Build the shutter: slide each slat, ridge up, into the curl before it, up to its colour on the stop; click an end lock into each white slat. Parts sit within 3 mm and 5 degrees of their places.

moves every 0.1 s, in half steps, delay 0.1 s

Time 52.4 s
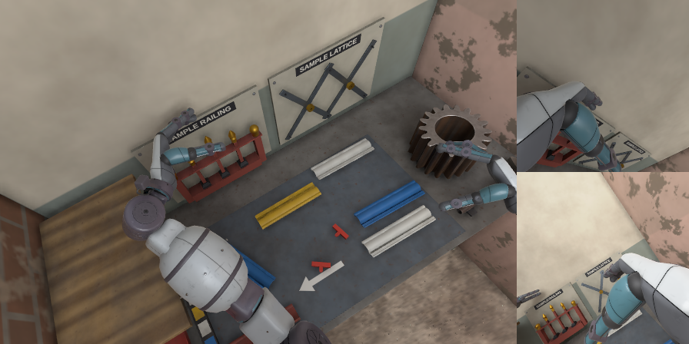C559 R586684344405525521512465593119t521486652i530630654m506630655e698662218 L441650369578514561562497422119t521513652i530370654m506370654e493694248

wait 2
L498496499
L496490501501498504500
L493482502500498506500e485498501
L492476504499498508500e478500501
L491470503501496509500e473498499
L490464505503496511500e470498501
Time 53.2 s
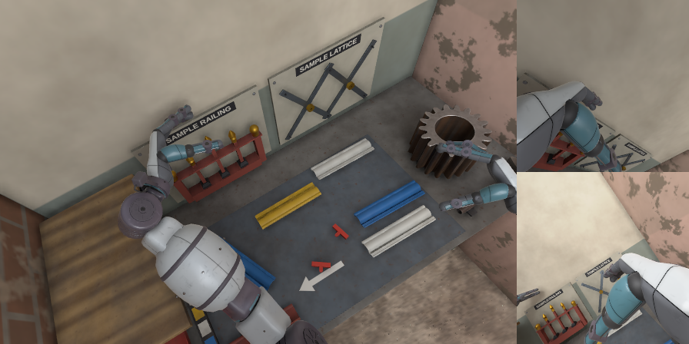C559 R586684344405525521512465593119t521486652i530630654m506630655e698662218 L440647370577517562563499422119t521513652i530370654m506370654e490693249

L488454504502496513500e463494502
L488452504501494515500e460494501
L488442504503492518500e455492502
L491438503504492520500e451490501
L491436503503492522500e445490501
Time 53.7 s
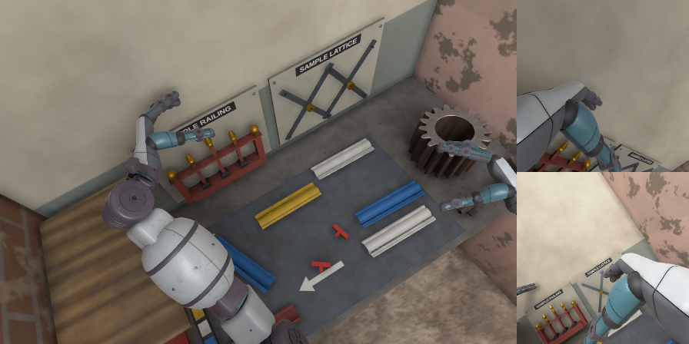C559 R586684344405525521512465593119t521486652i530630654m506630655e698662218 L436635371571525566566509426119t521513652i530370654m506370654e481692249

L493432502503492522500e439488499
L496430501504492525500e435486497
L498428499506492525500e434484495
L504428499506492527500e430482494
L509430499506490527500e427480490
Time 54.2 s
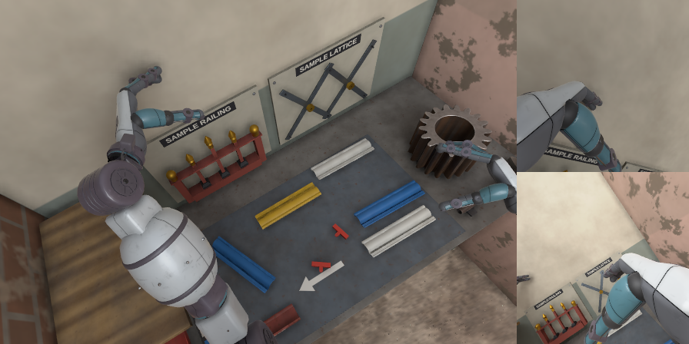C559 R586684344405525521512465593119t521486652i530630654m506630655e698662218 L434618372559537572568526431119t521513652i530370654m506370654e465689249

L511430497507490530500e424476487
L516434497509492530500e423474485
L501506503500500500500
hold
hold
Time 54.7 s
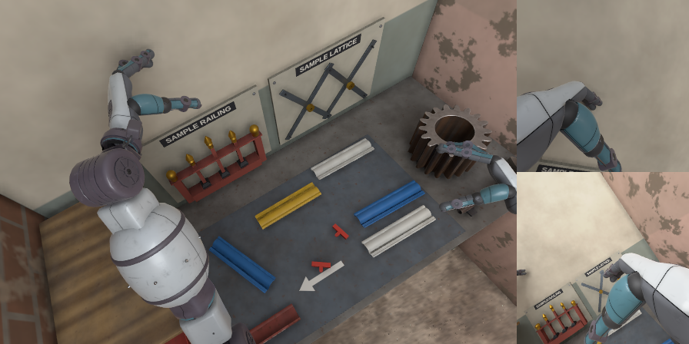C559 R586684344405525521512465593119t521486652i530630654m506630655e698663218 L435610372551542575567535435119t521514652i530370654m506370654e456686248

hold
hold
hold
L502498501500502500500
L511494504502504501500e492498499
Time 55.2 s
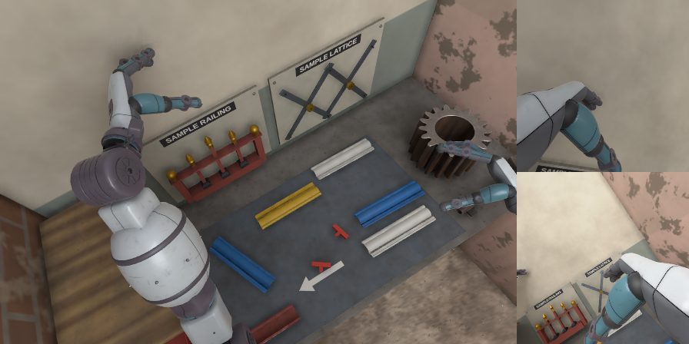C559 R586684344405525521512465593119t521486652i530630654m506630655e698662218 L436610372551542575567535435119t521514652i530370654m506370654e457686248

L523488506503508503500e486496497
L538486506504512506500e484494497
L544480506508516507500e482492498
L556480508508518507500e478492497
L563480508508522507500e472490497
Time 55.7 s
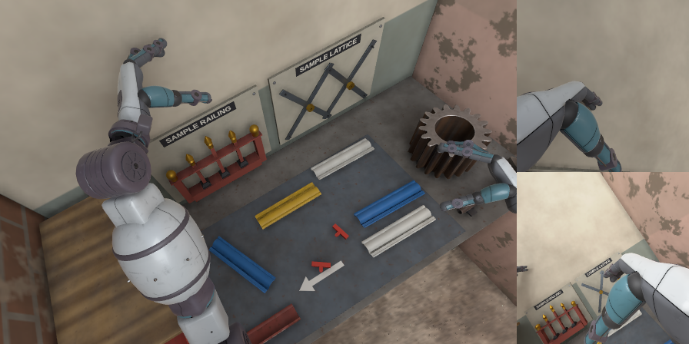C559 R586684344405524521512465593119t521486652i530630654m506630655e698662218 L444606373556541572560540431119t521514652i530370654m506370654e454685248

L568476506510526508500e467484497
L572484505511528506500e464484494
L491508503501502498500
hold
R491498503
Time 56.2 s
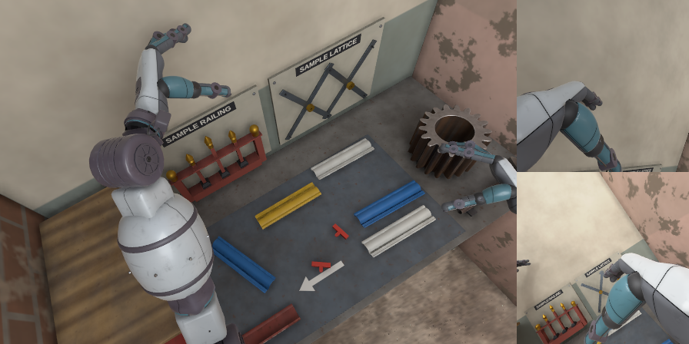C559 R587684344405524521512465593119t521486652i530630654m506630655e698662218 L455603374561541568551545427119t522514652i530370654m506370654e451683248

L484510503
L484508503498498499500
hold
L488502504
L496498505500500500500e489494501
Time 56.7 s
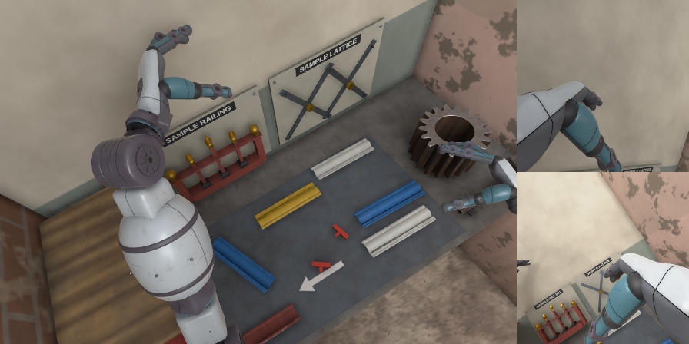C559 R587684344405524521512465593119t521486652i530630654m506630655e698662218 L455603374561541568551545427119t522514652i530370654m506370654e451684248

L509490505497502501500e482486503
L519480506496502505500e473476506
R488500504 L487512506499500497500
hold
hold
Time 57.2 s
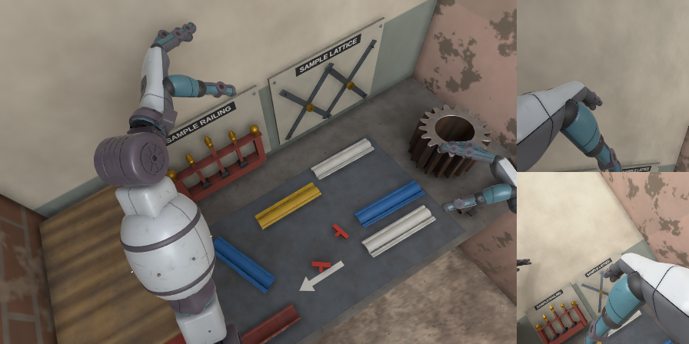C559 R587684344405524521512465593119t521486652i530630654m506630655e698663218 L458602374561541568551545426119t522514652i530370654m506370654e450683248

hold
hold
L486506504500500500500
L488504504
L496500505
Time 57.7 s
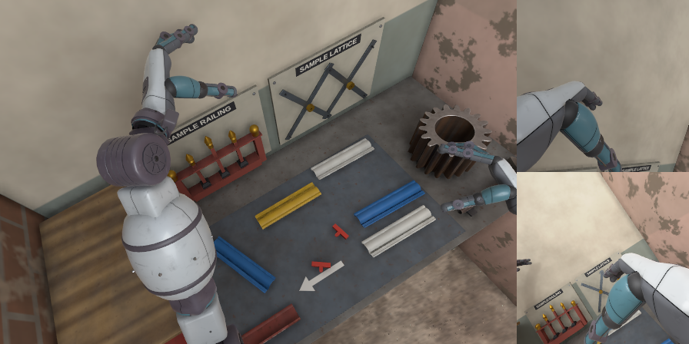C559 R587685344405524521512465593119t521486652i530630654m506630655e698663218 L458604374561541567551545426119t522514652i530370654m506370654e451684248

L506490506497502501500e485488506
L523480508499502504500e476478509
R494504506 L491508508498500499500
hold
hold
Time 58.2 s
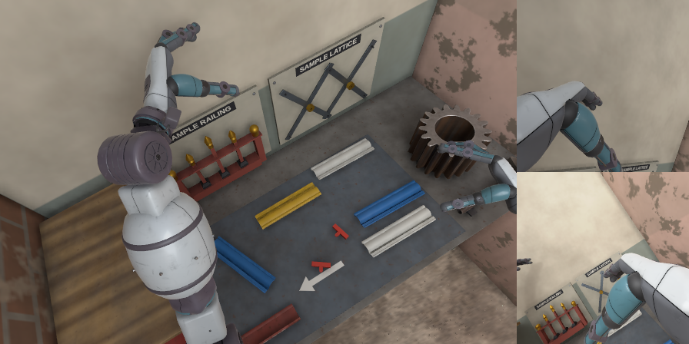C559 R586684344405524521512465593119t521486652i530630654m506630655e698663218 L459603374562542567550544426119t522514652i530370654m506370654e450683248

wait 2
L494504506
Le516502508
Le530504512
L497504503500500500500e534504511
Le523502506
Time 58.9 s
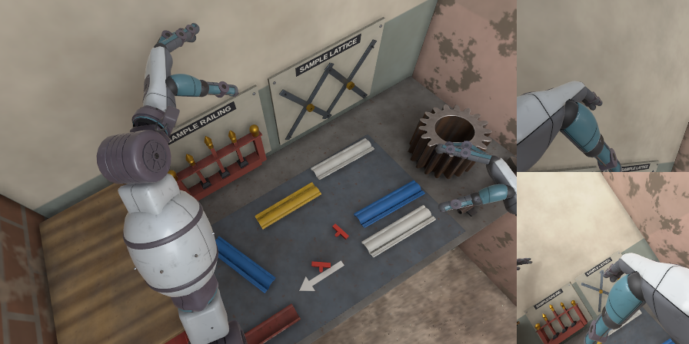C559 R586685344405525521512465593119t521486652i530630654m506630655e698663218 L458604375562542566550543425119t522514652i530370654m506370654e453683250

hold
hold
hold
L497502501
L502498501
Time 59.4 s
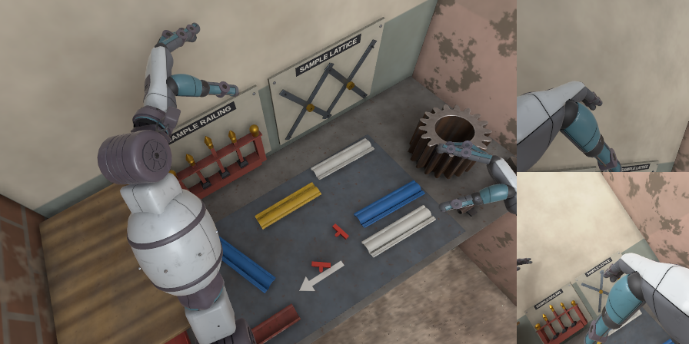C559 R586685344405525521512465593119t521486652i530630654m506630655e698663218 L459604375562542567550544426119t522514652i530370654m506370654e456684250

L508492496501500504500
L517488493503500511500e485494499
L524480491503500516500e473490497
L532476487504500520500e465484497
R500500500 L540472482504502527500e457480496
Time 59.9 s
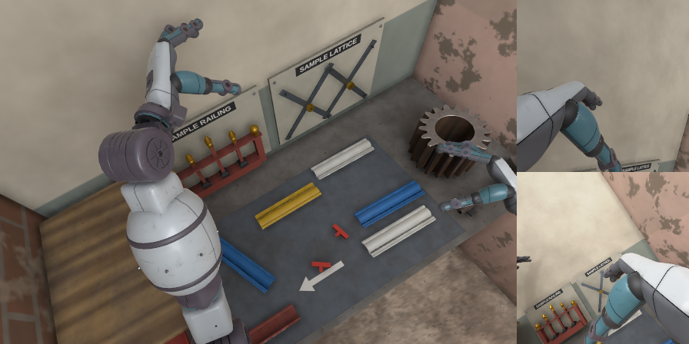C559 R586685344405525521512465593119t521486652i530630654m506630655e698663218 L462601374559545567547548426119t522514652i530370654m506370654e454682251

L550472477504502533500e449476494
L558476473504502537500e444472492
L497502501500500500500
hold
R497498501
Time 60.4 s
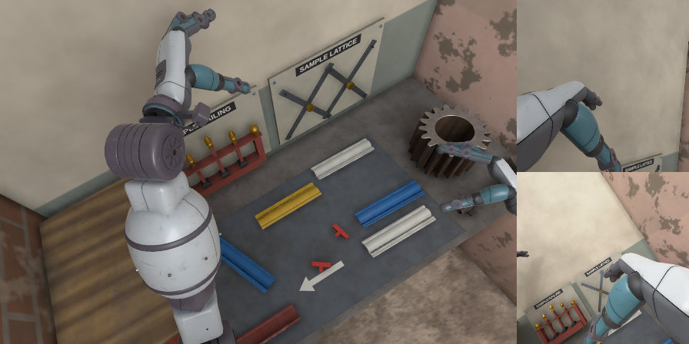C559 R586685344405525521512465593119t521486652i530630654m506630655e698663218 L468597371552552568540556427119t522514652i530370654m506370654e448679250

hold
hold
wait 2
L498504499500498500500
L497506497498496499500e488500492
L494510494497496501500e477500486
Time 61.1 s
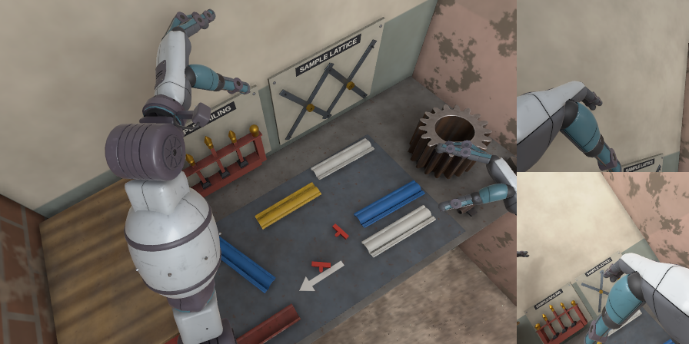C559 R586684344405525521512465593119t521486652i530630654m506630655e698663218 L467597371552552568540556427119t522514652i530370654m506370654e448679250

L486512491497494503500e466498482
L480518489497492503500e465502478
L489502501500500500500
L492504504
hold
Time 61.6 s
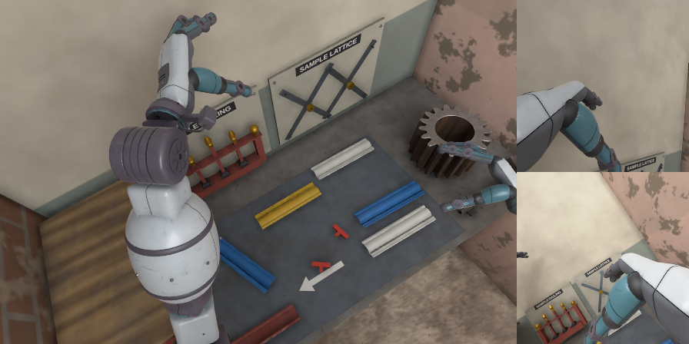C559 R587685344405524521512465593119t521486652i530630654m506630655e698663218 L468598369550553569541556428119t522514652i530370654m506370654e445679248

hold
hold
L492504504
Le525506508
Le547510518
R497500503 L496504505e557512519
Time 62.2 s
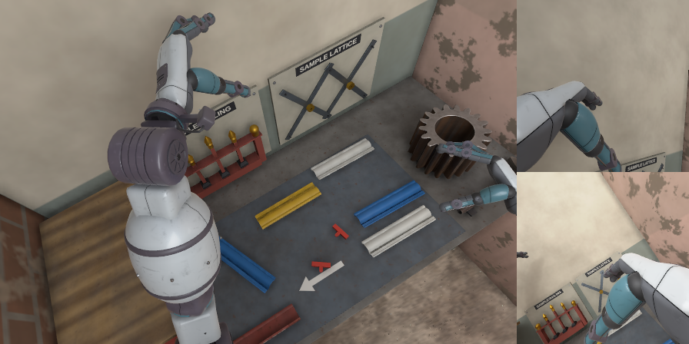C559 R586684344405525521512465593119t521486652i530630654m506630655e698663218 L467598369550553569541556428119t522514652i530370654m506370654e446680249

Le538506513
L505496497
hold
hold
hold
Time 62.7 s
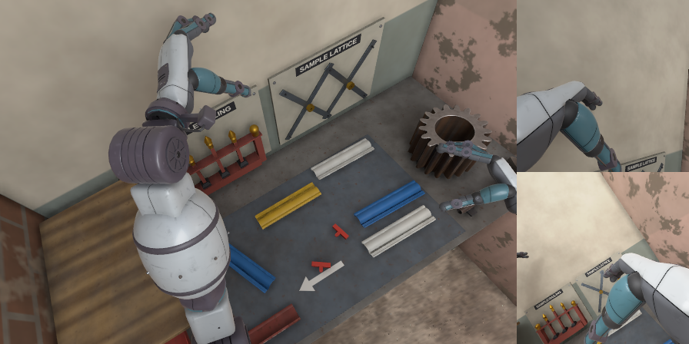C559 R586684344405525521512465593119t521486652i530630654m506630655e698663218 L467598370550553569541555428119t522514652i530370654m506370654e454681251

L501500503
L510494501499502502500
L520484498501502504500e482488503
L526476498502502507500e468480502
L535472497503504509500e457472502
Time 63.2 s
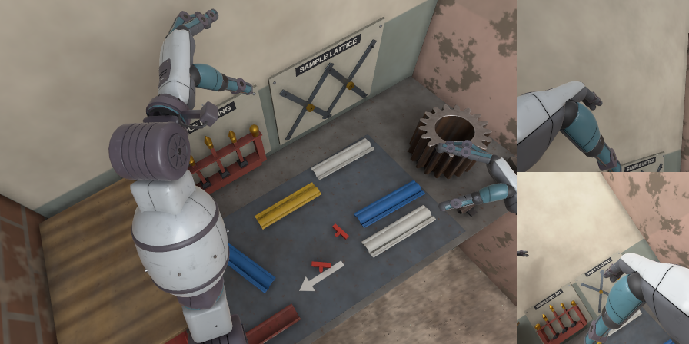C559 R586684344405525521512465593119t521486652i530630654m506630655e698663218 L470596370549554568539556427119t522514652i530370654m506370654e453680252

L543470498503506511500e451462502
L499504504500500500500
hold
hold
hold
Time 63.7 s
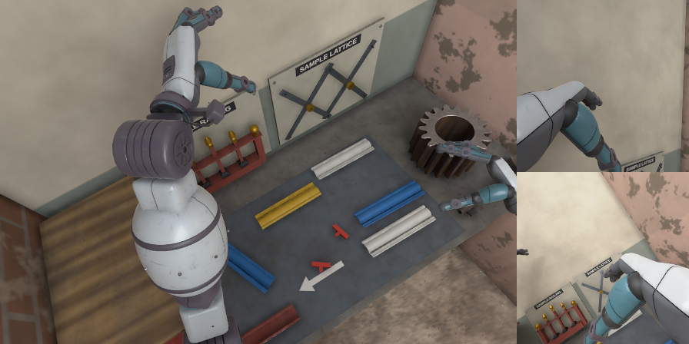C559 R586684344405525521512465593119t521486652i530630654m506630655e698663218 L471595370549554568538557427119t522514652i530370654m506370654e451679252

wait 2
L500502500
L500506500
L498512499
L498516499500502500500
L499520497
L499526496501502503500
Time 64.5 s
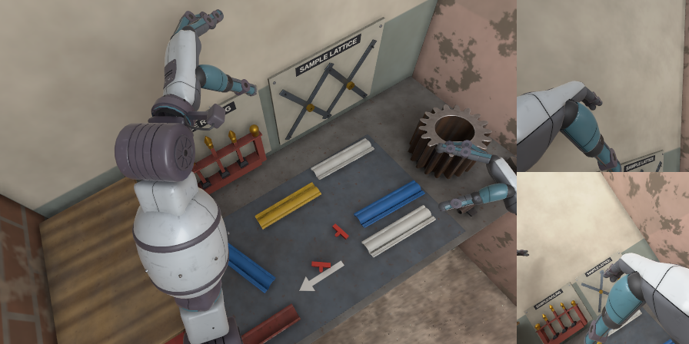C559 R586684344405525521512465593119t521486652i530630654m506630655e698663218 L471598370549554568538557427119t522514652i530370654m506370654e450680251

L499530496
L497534495501502503500
L497540495501502503500
L498546493501502503500e507532473
L499548491501502503500e510534472
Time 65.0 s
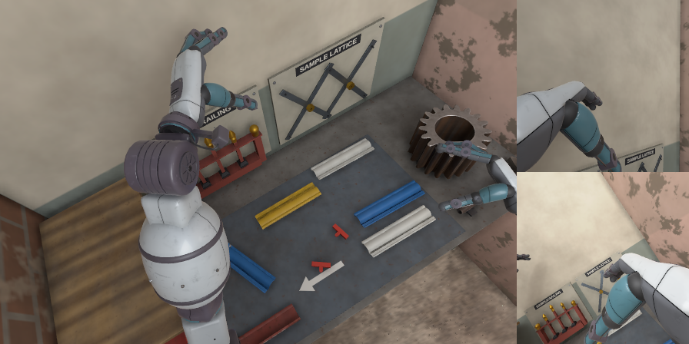C559 R586684344405525521512465593119t521486652i530630654m506630655e698663218 L470607368549555568535559427119t522514652i530370654m506370654e450685246

L497552489501502503500e507534466
L498556487501504503500e503536461
L499558485503504503500e504536457
L497564482503502503500e503540453
L496566480503502505500e504540449
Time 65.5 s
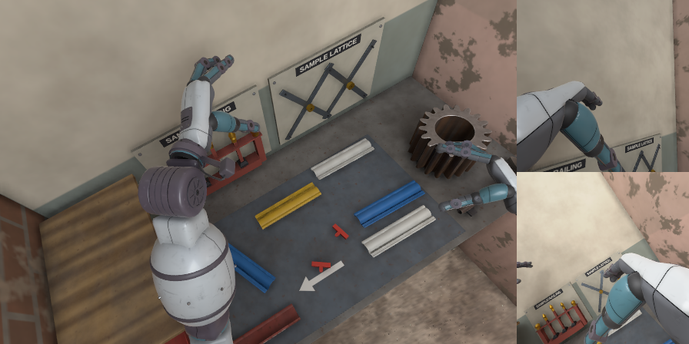C559 R586684344405525521512465593119t521486652i530630654m506630655e698663218 L470621365549555568532562428119t521514652i530370654m506370654e452694237

L498498499500500500500
hold
hold
L497502501
hold
hold
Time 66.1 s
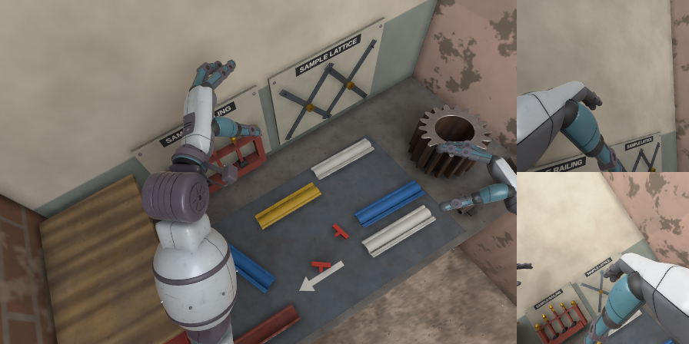C559 R586684344405525521512465593119t521486652i530630654m506630655e698663218 L470622364549555568531562428119t521514652i530370654m506370654e452696234

hold
R494502500
R489506503499500497500
R482510503497500495500
R476514503496500494500
R470520501494498492500
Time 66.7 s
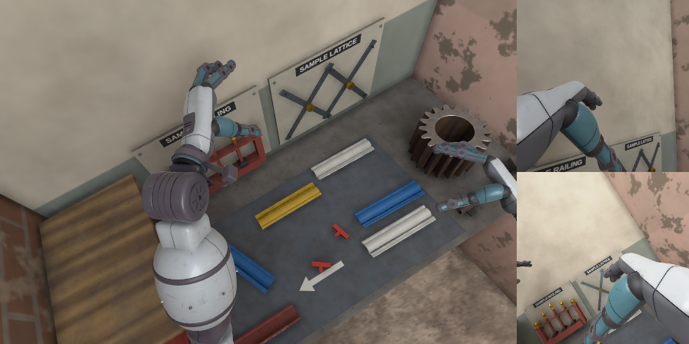C559 R584686344406527521511466593119t521486652i530630654m506630655e698664219 L470622364549555568531562428119t521514652i530370654m506370654e452696234

R463522502493498489500
R460526501491498489500
R454530499492498487500
R450532498492498485500
R448534497491498484500
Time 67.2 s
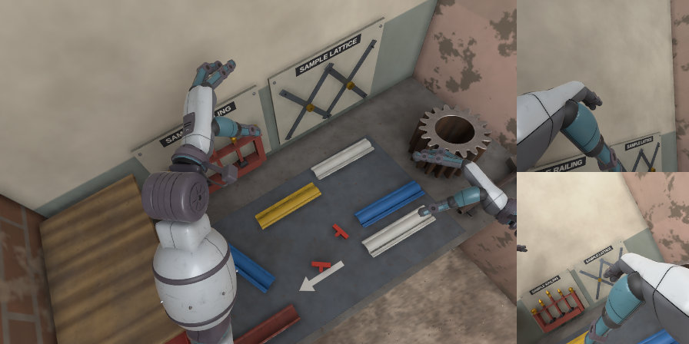C559 R574693344409537517506471596119t521486652i530630654m506630655e695665225 L470622364549555568531562428119t521514652i530370654m506370654e452696234

R446536497489496482500
R445536494490496480500
R444536492492494478500
R443536487491494476500
R448534487492494474500
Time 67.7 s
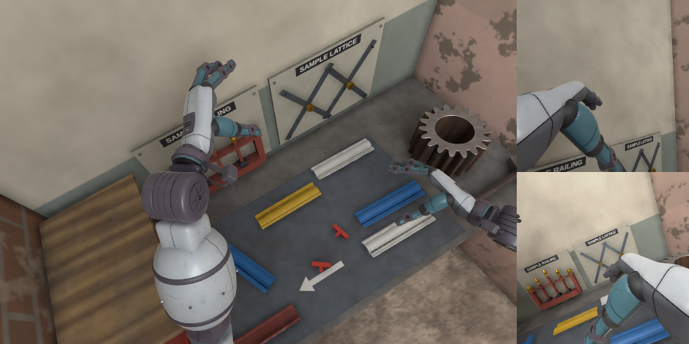C559 R560703343415552510498479598119t521486652i530630654m506630655e691668234 L470622365549555568531562428119t521514652i530370654m506370654e452696234

R451534484492494474500
R453536482492494472500e480496546
R458532482495492471500e480492548
R463530484495492471500e480490548
R468528481495492471500e480488546
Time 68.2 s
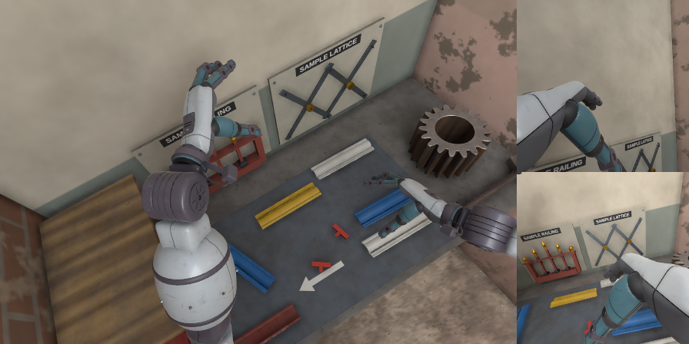C559 R549713338430572502489487599119t521486652i530630654m506630655e685668246 L470622365549555568532562428119t521514652i530370654m506370654e452696234

R473526480497494472500e480486546
R479524482497494472500e481486544
R484522484497494472500e482486542
R488518485498494474500e483484539
R492516485500494475500e484484535
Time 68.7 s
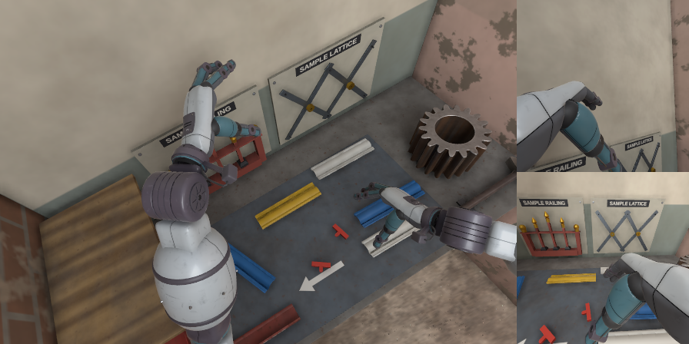C559 R544720333450586496481494598119t521486652i530630654m506630655e680665257 L470622365549555568532562428119t521514652i530370654m506370654e452696234

R496514486499494477500e485484531
R499510489499496478500e488486530
R501508492500496481500e489486526
R503508492499496483500e490488522
R501504496501498485500e492488518
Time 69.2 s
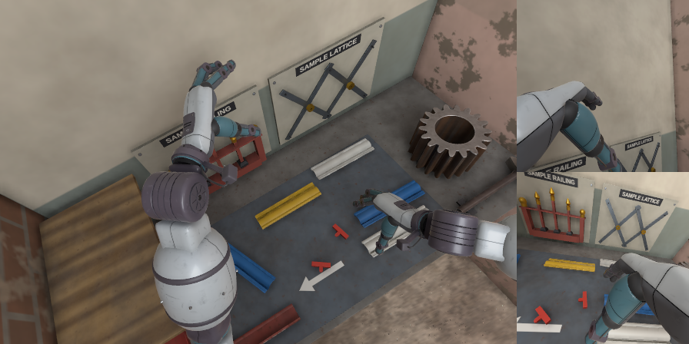C559 R545724330467594494476498597119t521486652i530630654m506630655e677662265 L470622364549555568532562428119t521514652i530370654m506370654e452696234

R503506497500498487500
R501504496499498491500
R501502498
R500500500501500498500
hold
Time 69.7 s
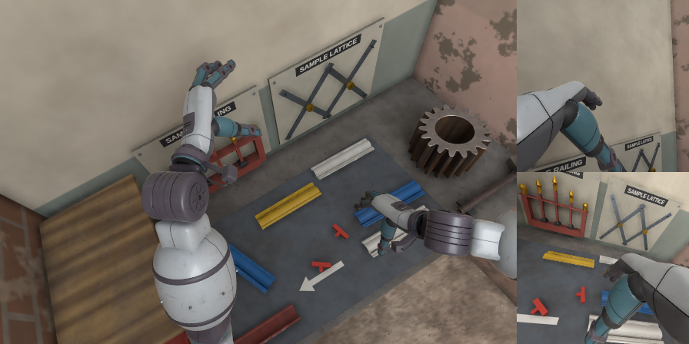C559 R546724329474596493475500597119t521486652i530630654m506630655e675660268 L470622365549555568532562428119t521514652i530370654m506370654e452696234

hold
L509498486e482500490
L518494470e467500478
L518488447500496500500e477510473
L513486430501492498500e501520473
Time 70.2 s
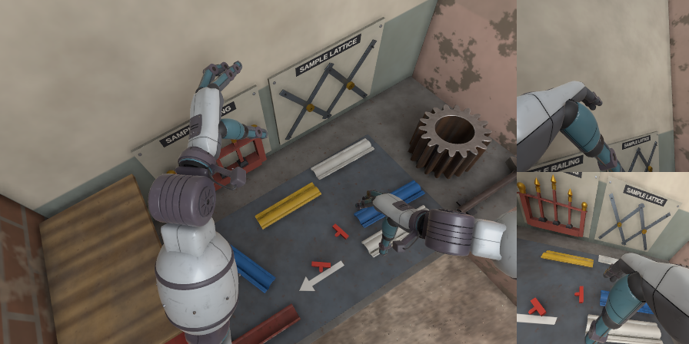C559 R547725330474596494475500597119t521486652i530630654m506630655e675660267 L474621361548555568532562428119t522514652i530370654m506370654e449696233

L515492417501492498500e514530465
L518496409500492500500e513534456
L510504402499492502500e506536445
L492514398497490501500
L475520399498490499500
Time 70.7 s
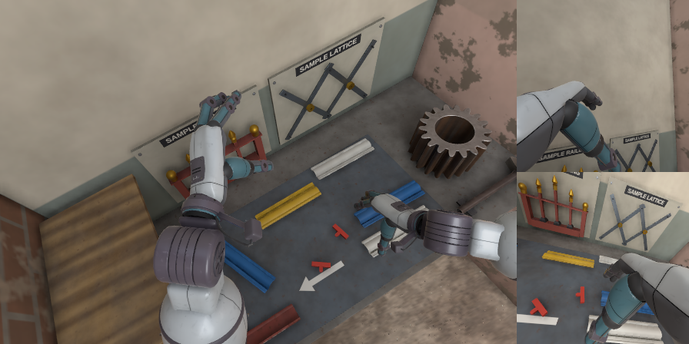C559 R546725329475597494475500597119t521486652i530630654m506630655e675660268 L476620338542554573538562431119t521514652i530370654m506370654e450704222

R496498499 L467526404500492500500
L465530416500492500500
L470526431498492499500
L482516452
L493510470
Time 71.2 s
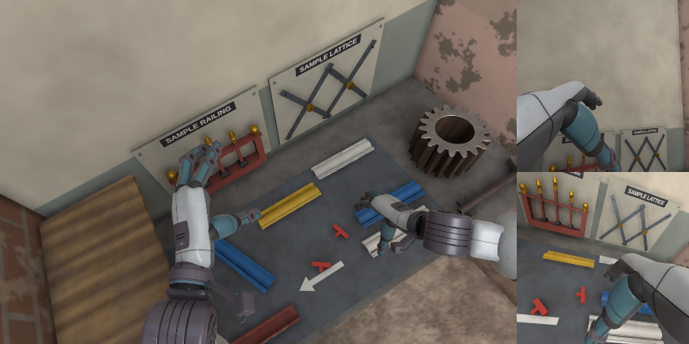C559 R546725329475597494475500597119t521486652i530630654m506630655e675660268 L468626317537554576544562435119t521514652i530370654m506370654e449712202

L496504486
L499502497500500500500
hold
hold
L500500500
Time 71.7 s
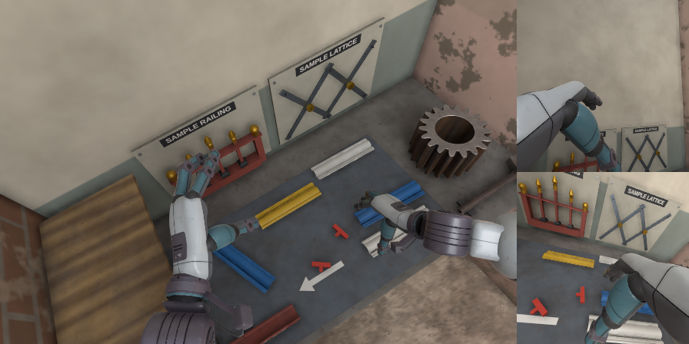C559 R546725329475597494475500597119t521486652i530630654m506630655e675660268 L467627314536554576544562435119t521514652i530370654m506370654e448713198

Ri499500500m500492500
Ri496500500m500468494
Ri493500499m501439471
Ri493500499m502438446
Rm502464453
hold
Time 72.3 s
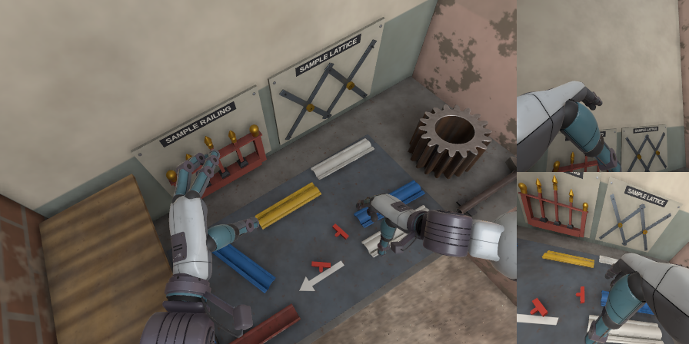C559 R546725329475597494475500597091t521486652i523629653m507566623e675660268 L467627314536554576544562435119t521514652i530370654m506370654e448713198

Rm501497491
Rm501499494
R497502501499498502500t500501500i500492502
R485516512494486511500t500505501i500488502
R472532527490472522500t500507501i500487501e496488513
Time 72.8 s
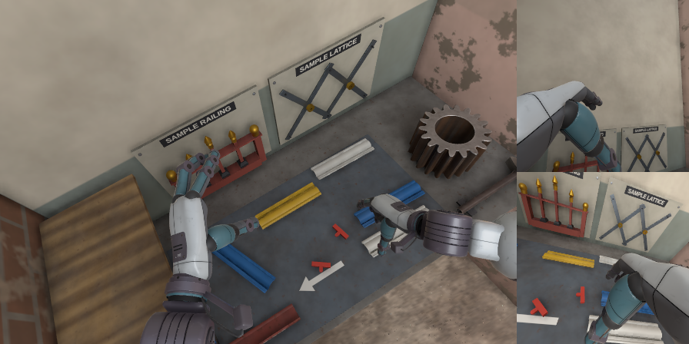C559 R546725329474596494475500597084t522487652i521627653m509555594e675660268 L467627314536554576544562435119t521514652i530370654m506370654e448713198

R468536533489468528500t500509501i500489500
R470532532489470526500t500510500i500490500
R472530527488474523500t500511500i500490500
R474530527488474523500t500511500i500494500
R474536527489476521500t500510500i500495500e463512528
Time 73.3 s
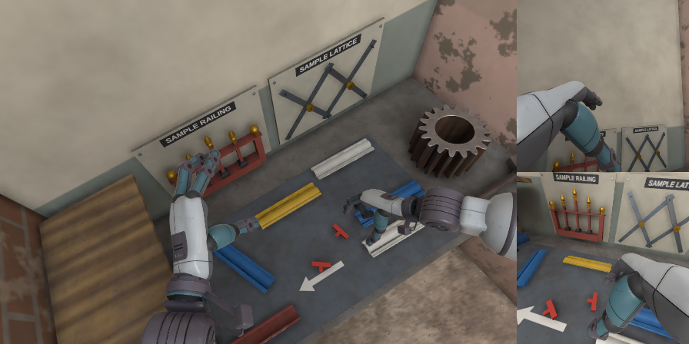C559 R538733335460589476451501587059t522501653i522607655m509555593e672658273 L467627314536554576544562435119t521514652i530370654m506370654e448713198

R475546530487478519500t500501500i500499500e453544514
R475550523488480517500t500510500i501487499m500500498e448568499
R484534516494488513500t500501500i500499500m499500500e463556492
R494518504498494506500t500504500e482532490
R500508500m500500501e494516494
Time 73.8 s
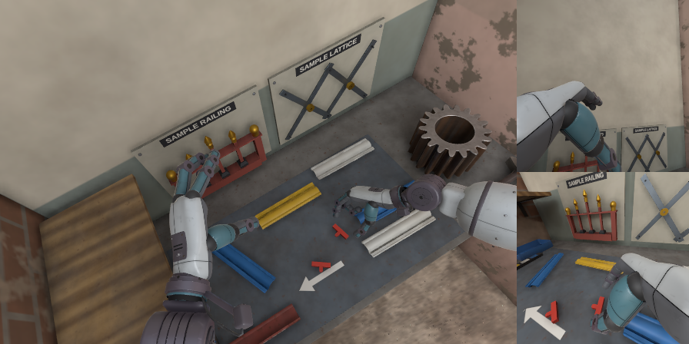C559 R532743341453579460436501577042t522513653i522597654m509555592e661668276 L467627315536554576544562435119t521514652i530370654m506370654e448713198

R501508498e495508496
R500510500t500501500
R499508504
R499510502
R498508499
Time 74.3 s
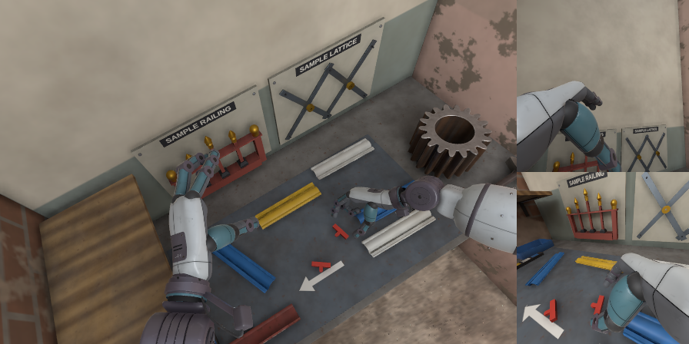C559 R532745341453578460436500577044t522513653i522602655m509555593e659670275 L467627314536554576544562435119t521514652i530370654m506370654e448713198

R498506499
R498508499499498502500
R500510500
R500510500
R500510500
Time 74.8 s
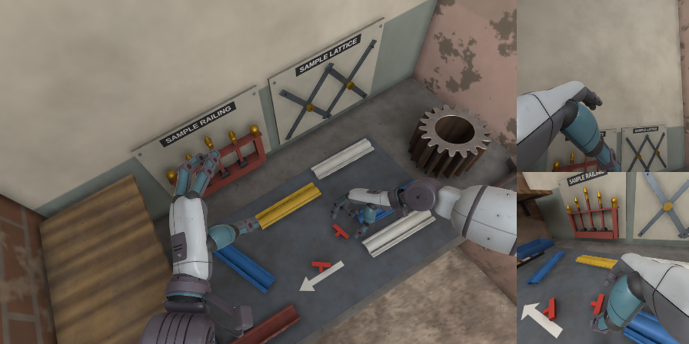C559 R531747341452578459435500576044t522514653i522602655m509555593e658672274 L467627314536554576544562435119t521514652i530370654m506370654e448713198

R499508502
hold
hold
hold
R497510495
R492518491498502499500
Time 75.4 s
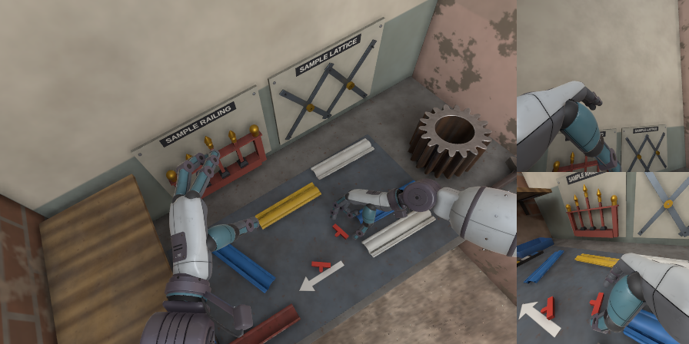C559 R531749341452578459435500576044t522514653i522602655m509555593e657673274 L467627314536554576544562435119t521514652i530370654m506370654e448713198

R491520491
R492514493t500502500i500498500
R494514494t500505500i500495500
R494514494i500495500
Rt500505500i500495500
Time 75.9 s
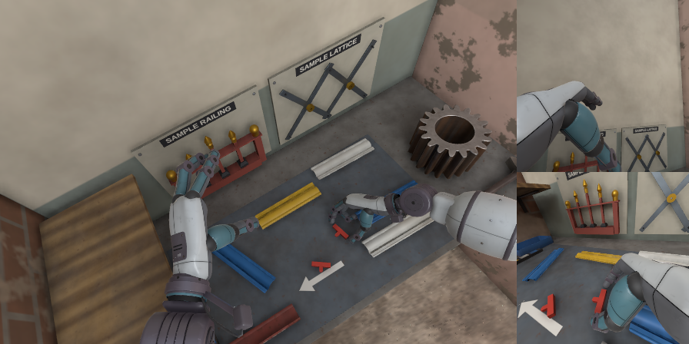C559 R529753339452578459436501576041t522515653i522600655m509555593e656675274 L467627314536554576544562435119t521514652i530370654m506370654e448713198

Rt499504500i500495500
Rt499504500
Rt499500500i500499500
Rt499503500i500497500m500500498
Rt500506499i501494499m500499496
R500500500
R500484500t499507499i500493499m500500496
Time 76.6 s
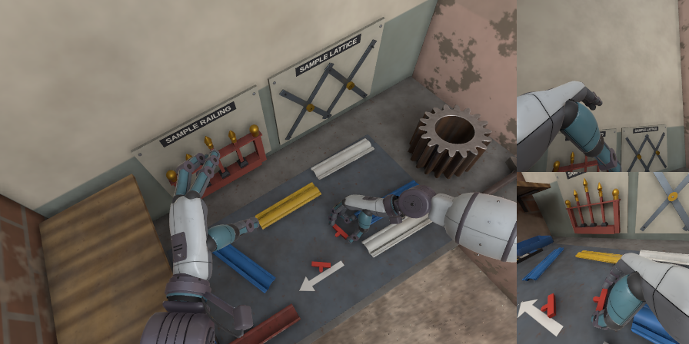C559 R529753339452578459436501577035t522519653i522595655m509554591e655675274 L467627314536554576544562435119t521514652i530370654m506370654e448713198

R503466503i500494500m500500496
R520460522502500501500
R537474535t501507500m500500496
R540504537
R527528526m500500496e492508499
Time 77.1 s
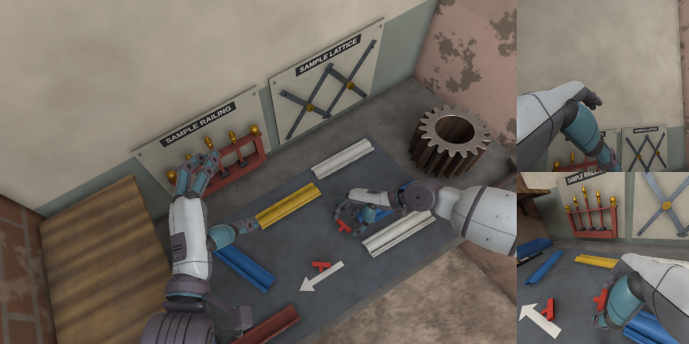C559 R533747342452578460436500577034t521520653i521594655m509554585e658672274 L467627314536554576544562435119t521514652i530370654m506370654e448713198

R513538513
R504528506t500505499i500495499m500500498
Rt500502500i500498500m500500501
R499504497t500499500i500501500m500500502
hold
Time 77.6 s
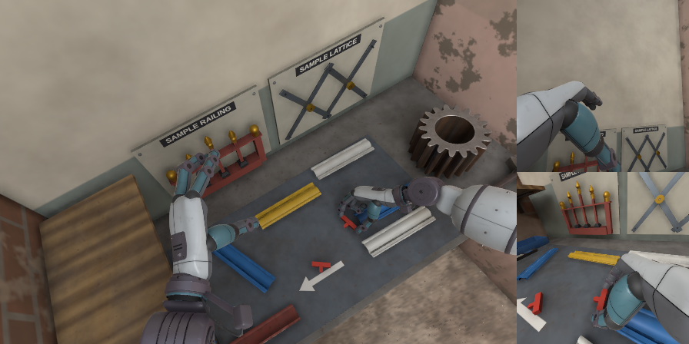C559 R536753346452578459436500576034t522520653i521595655m509554581e656675273 L467627314536554576544562435119t521514652i530370654m506370654e448713198

Rt500499500i500501500
R500502500t500499500i500501500
Rt499496500i500503500 L500500500
Rt499492500i500508500m500500503
R500502500t499488500i500512500m500500506
Rt499488499i500512499m500500507
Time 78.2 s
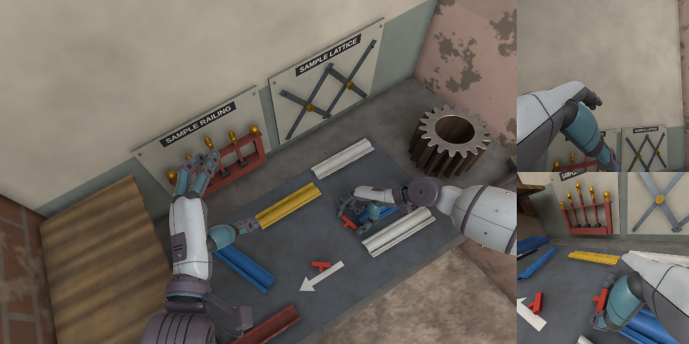C559 R536753346452578459436500577043t522514654i521601655m509554585e656675273 L467627314536554576544562435119t521514652i530370654m506370654e448713198

Rt498491499i500509499m500500506
Rt498494499
Ri500499500
R500498500t498499500i500496501
R500496500t499501500i500495500
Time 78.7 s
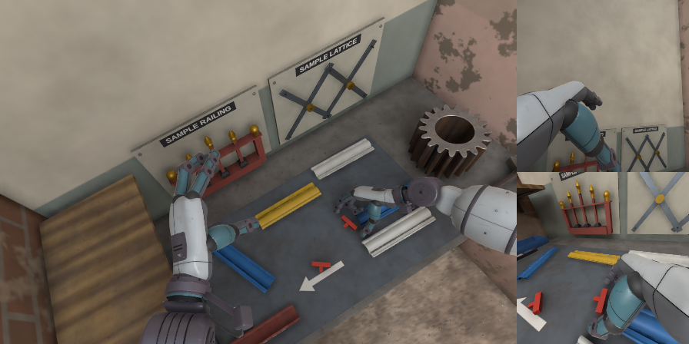C559 R536753346452578459436501577058t521503653i521611654m509554592e656675274 L467627314536554576544562435119t521514652i530370654m506370654e448713198

R500488500t499503500i500497500
R500484500t501505500
R500488500
Rt501503500
R500500500
